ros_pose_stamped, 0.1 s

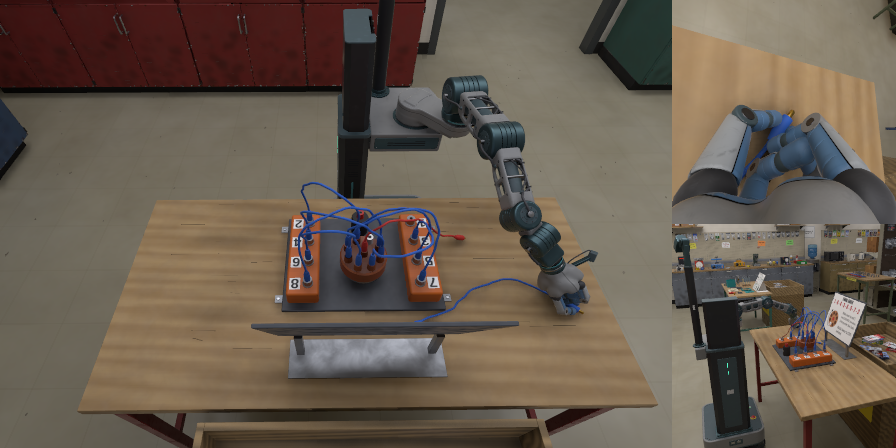R 424 -708 17, 56 -33 -76, -58 -81 -8, 11, tips 0 -17 158, -15 0 130, 0 13 156, 23 0 97. Base. Camera -242 -1184 990, 1 62 -78, 100 -1 0
pose: {position: {x: 0.4242, y: -0.7082, z: 0.0172}, orientation: {x: 0.890, y: -0.298, z: 0.339, w: 0.071}}
gripper: {position: 0.0106}
thumb: {thumb_x: 0.0000, thumb_y: -0.0168, thumb_z: 0.1581}
index: {index_x: -0.0147, index_y: 0.0000, index_z: 0.1303}
middle: {middle_x: 0.0000, middle_y: 0.0127, middle_z: 0.1563}
ring: {ring_x: 0.0225, ring_y: 0.0000, ring_z: 0.0970}
base: {forward: 0.0000, left: 0.0000, turn_left: 0.000}

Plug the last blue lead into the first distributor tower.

pose: {position: {x: 0.4257, y: -0.7062, z: 0.0126}, orientation: {x: 0.890, y: -0.298, z: 0.337, w: 0.067}}
gripper: {position: 0.0000}
thumb: {thumb_x: 0.0000, thumb_y: 0.0010, thumb_z: 0.1519}
index: {index_x: -0.0172, index_y: 0.0000, index_z: 0.1271}
middle: {middle_x: 0.0000, middle_y: 0.0001, middle_z: 0.1489}
ring: {ring_x: 0.0235, ring_y: 0.0000, ring_z: 0.0994}
base: {forward: 0.0002, left: 0.0000, turn_left: 0.000}
